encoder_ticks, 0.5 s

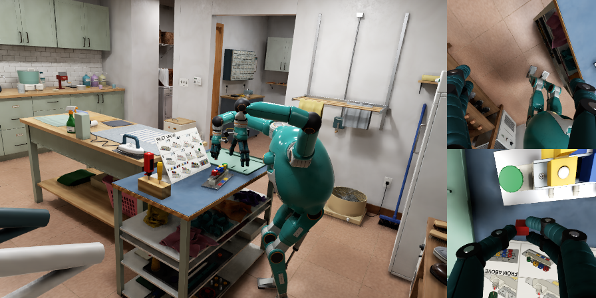R joints 104 66 -71 108 99 -94 3, 471 -184 956, -2 -5 -100, 46 88 -5, 11, tips 0 -15 146, 12 13 146, -12 14 147. L joints 21 136 7 91 -45 94 -58, 398 425 1156, 0 0 -100, 35 -94 0, 126, tips 0 75 145, 12 -74 147, -12 -74 147. Torso joints 427. Base. Camera 553 1732 1597, -6 -95 -29, -100 4 7
3236,2803,1246,3273,3169,976,2080,11,0,-15,146,12,13,146,-12,14,147,2290,3592,2128,3080,1536,3122,1387,126,0,75,145,12,-74,147,-12,-74,147,427,0,0,2048

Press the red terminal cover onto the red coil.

3328,2561,1230,3166,3185,952,2205,0,0,-5,142,12,5,143,-12,6,144,2292,3592,2128,3079,1537,3122,1387,126,0,75,145,12,-74,147,-12,-74,147,427,0,0,2048
